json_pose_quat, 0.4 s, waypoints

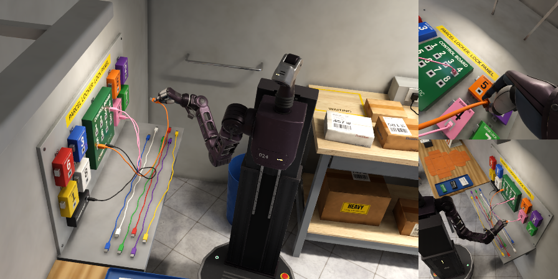R -121 -563 1126, 31 -88 -37, 24 -31 92, 0, tips 0 31 103, 15 43 105, 5 38 52, -8 36 47, -18 35 43. Base. Camera 1429 54 2152, -79 -18 -59, -28 96 8
{"arm": {"position": [-0.121, -0.563, 1.126], "rotation": [0.557, 0.806, 0.189, 0.061], "gripper": 0.000, "thumb": [0.000, 0.031, 0.103], "index": [0.015, 0.043, 0.105], "middle": [0.005, 0.038, 0.052], "ring": [-0.008, 0.036, 0.047], "little": [-0.018, 0.035, 0.043]}, "base": [0.000, 0.000, 0.000]}

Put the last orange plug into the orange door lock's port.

{"arm": {"position": [-0.102, -0.575, 1.156], "rotation": [0.630, 0.714, 0.224, 0.208], "thumb": [0.013, 0.047, 0.099], "index": [0.017, 0.029, 0.099], "ring": [-0.009, 0.035, 0.047], "little": [-0.018, 0.034, 0.043]}}
